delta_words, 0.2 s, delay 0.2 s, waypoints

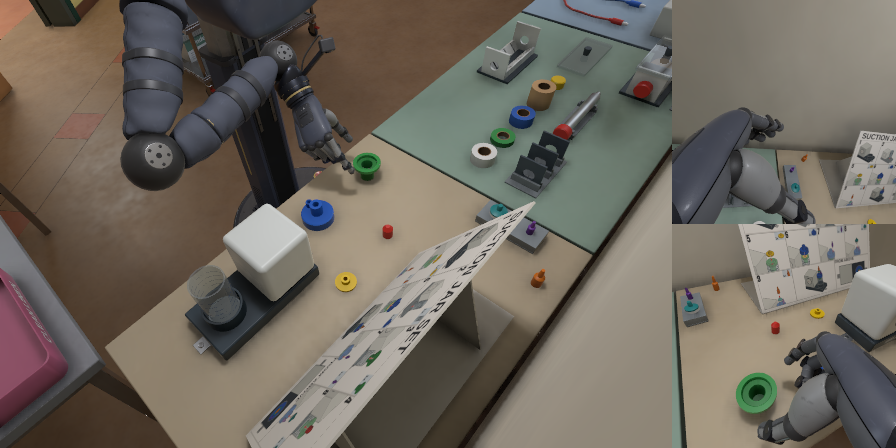R -28 609 648, 56 83 1, 2 0 -100, 52, tips 15 1 125, 15 92 125, 6 44 74, -10 40 66, -21 39 59. L 298 307 692, -48 59 -65, -82 -4 56, 96, tips 15 12 123, 21 -106 124, 4 -106 125, -13 -107 122, -28 -104 102. Camera 683, -7 79 61, 100 9 0

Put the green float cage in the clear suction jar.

R right 5 down 5 tipaway 0 close 5t500505500i500493500m500500499r500501500l501500500 L up 1
